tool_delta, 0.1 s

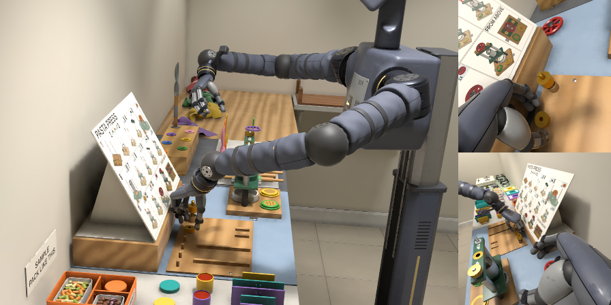R -23 463 1851, 49 73 -47, -70 0 -72, 62, tips 14 8 124, 24 85 125, 6 85 125, -10 40 66, -22 39 60. L -66 681 1461, 0 100 0, 67 0 -74, 42, tips 15 -18 124, 24 -75 125, 6 -75 126, -10 -40 66, -21 -39 59. Base. Camera 1521, 2 31 95, 100 -6 0

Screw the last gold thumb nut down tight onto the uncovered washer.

R499500500t500500500i500500500m500500500r500500500l500500500 L499500515501499500499t500501500i500500500m500500499r500500500l501500499 B500500500
